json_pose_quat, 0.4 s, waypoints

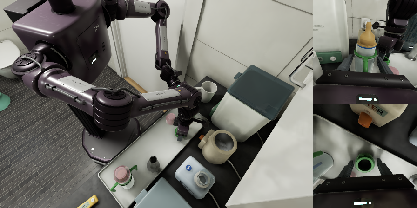R 564 -93 24, 0 0 -100, 9 -100 0, 71. L 565 37 87, 74 -65 -18, -66 -75 0, 74. Base. Camera 540 -462 775, -16 54 -83, 95 31 2
{"right": {"position": [0.564, -0.093, 0.024], "rotation": [0.000, 0.999, 0.046, 0.000], "gripper": 0.071}, "left": {"position": [0.565, 0.037, 0.087], "rotation": [0.227, 0.717, -0.271, 0.601], "gripper": 0.074}, "base": [0.000, 0.000, 0.000]}

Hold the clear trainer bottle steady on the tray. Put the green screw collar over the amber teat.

{"right": {"position": [0.564, -0.092, 0.025], "rotation": [0.002, 0.999, 0.046, 0.000], "gripper": 0.056}, "left": {"gripper": 0.068}}
